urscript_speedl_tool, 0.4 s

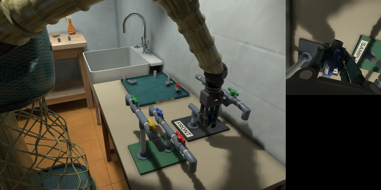R 277 536 736, 1 100 0, -94 1 -35, 33. Base. Camera 653, -1 48 88, 100 2 0

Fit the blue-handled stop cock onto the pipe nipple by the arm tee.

speedl(in_tool([-0.029, 0.000, -0.006, 0.00, 0.12, -0.02]), a=5)
rq_move(203)
set_base([0.000, 0.000, 0.000])
